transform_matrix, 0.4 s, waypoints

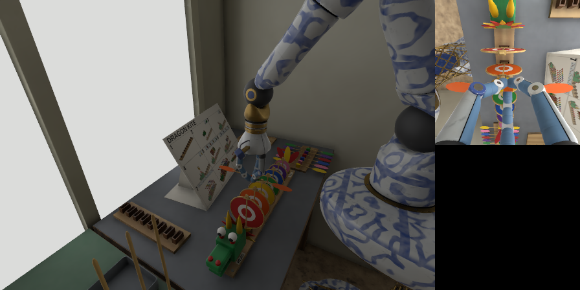R 417 101 188, 0 6 -100, 87 -50 -3, 7, tips 0 -7 146, 6 3 146, -18 10 146. Base. Camera 186 618 592, 50 -73 -46, -84 -55 -4
matrix: 0.497 0.868 0.004 0.417 0.866 -0.496 0.064 0.101 0.058 -0.029 -0.998 0.188; gripper: 0.007; thumb: 0.000 -0.007 0.146; index: 0.006 0.003 0.146; middle: -0.018 0.010 0.146
base: 0.000 0.000 0.000

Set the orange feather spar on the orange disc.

matrix: 0.497 0.867 -0.026 0.405 0.868 -0.497 0.003 0.108 -0.010 -0.024 -1.000 0.182; gripper: 0.000; thumb: 0.000 0.000 0.142; index: -0.003 -0.002 0.140; middle: -0.007 0.004 0.142
